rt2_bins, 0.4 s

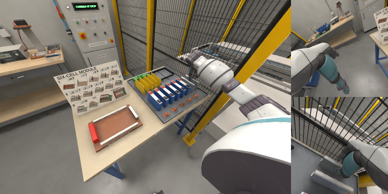R 626 -761 101, 1 -4 -100, 9 -99 4, 26, tips 21 35 153, 30 81 154, 6 81 154. L 456 519 330, 1 0 -100, -94 -34 0, 119, tips 21 13 152, 30 -130 154, 6 -130 154. Base. Head -28 46. Camera 169 -38 617, 61 -33 -72, -47 -88 0

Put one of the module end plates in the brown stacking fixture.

0 128 128 124 128 128 128 199 128 128 128 128 128 128 128 128 128 128 128 128 128 128 128 0 128 128 128 128 128 128 128 128 128 128 128 128 128 128
